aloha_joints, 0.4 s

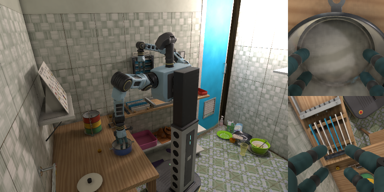R joints 118 19 -85 90 -63 103 112, 404 -20 450, 0 0 -100, -80 60 1, 22, tips 19 -19 131, 19 19 131, -19 19 131, -19 -19 131. L joints 43 122 -115 131 54 -26 10, 97 454 44, 0 0 -100, -96 26 0, 71, tips 19 44 131, 19 -43 131, -19 -44 131, -19 44 131. Torso joints 753. Base. Camera -806 987 817, 71 -60 -37, -66 -75 -5
[0.753, 2.136, -2.002, 2.284, 0.944, -0.459, 0.170, 0.63, 0.019, 0.044, 0.131, 0.019, -0.043, 0.131, -0.019, -0.044, 0.131, -0.019, 0.044, 0.131, 2.054, 0.335, -1.477, 1.578, -1.097, 1.802, 1.959, 0.20, 0.019, -0.019, 0.131, 0.019, 0.019, 0.131, -0.019, 0.019, 0.131, -0.019, -0.019, 0.131, 0.753, 0.000, 0.000, 0.000]

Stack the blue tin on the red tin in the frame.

[0.752, 2.136, -2.002, 2.284, 0.946, -0.459, 0.169, 0.92, 0.019, 0.065, 0.131, 0.019, -0.058, 0.131, -0.019, -0.056, 0.131, -0.019, 0.057, 0.132, 2.054, 0.335, -1.478, 1.577, -1.097, 1.802, 1.959, 0.20, 0.019, -0.020, 0.131, 0.019, 0.019, 0.131, -0.019, 0.019, 0.131, -0.019, -0.020, 0.131, 0.753, 0.000, 0.000, 0.000]
